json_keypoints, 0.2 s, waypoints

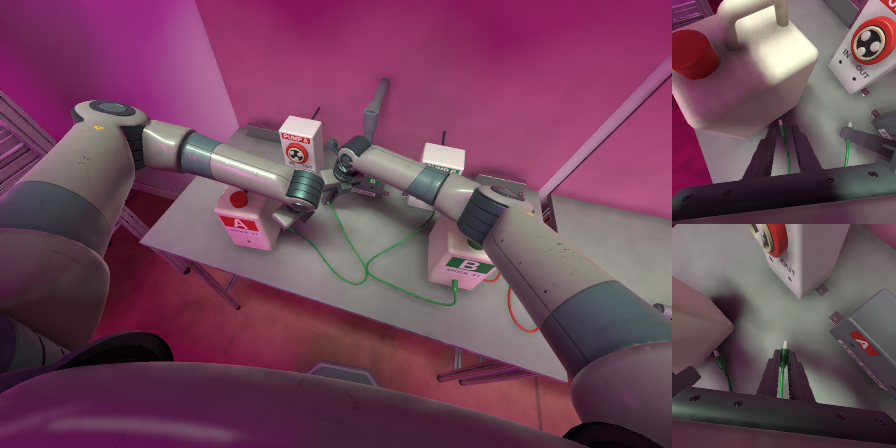R 679 138 49, 14 33 -93, 57 -80 -20, 14. L 555 227 99, 33 34 -88, 86 -50 12, 31. Base. Camera 128 13 728, 56 10 -82, 17 -99 0
{"right": {"points": [662.9, 98.4, 161.4, 669.5, 151.9, 52.9, 688.8, 124.6, 46.0]}, "left": {"points": [515.5, 185.4, 204.5, 576.4, 214.1, 102.1, 532.9, 239.2, 95.7]}, "base": [0.0, 0.0, 0.000]}

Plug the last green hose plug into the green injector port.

{"right": {"points": [674.8, 77.1, 161.9, 675.5, 138.2, 58.1, 686.7, 123.1, 51.3]}, "left": {"points": [537.3, 184.7, 192.1, 585.8, 221.8, 85.7, 539.6, 243.9, 84.7]}, "base": [0.0, -0.1, 0.000]}
